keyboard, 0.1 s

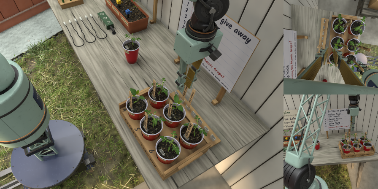R 171 630 518, -2 100 -1, -87 -2 -50, 26. Base. Camera 1672, 0 80 59, 100 -1 0

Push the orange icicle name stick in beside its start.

> d16 f10 w13
